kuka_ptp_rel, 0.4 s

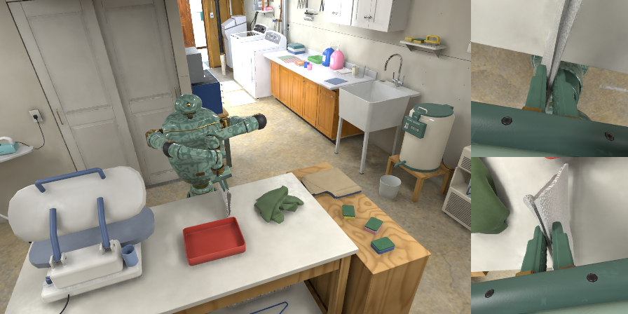R joints 110 -12 -99 38 -97 100 -161, 572 96 194, -1 20 -98, 0 -98 -20, 9. L joints 122 30 -100 122 141 -103 122, 367 101 194, 0 7 -100, 1 -100 -7, 9. Torso joints 307. Base. Camera 1869 -99 1162, -84 17 -51, 25 97 -8

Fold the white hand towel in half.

R: PTP_REL {A1 -0.09, A2 -0.02, A3 0.01, A4 0.05, A5 -0.02, A6 -0.11, A7 0.10}
R: GRIP(7.3)
L: GRIP(7.6)
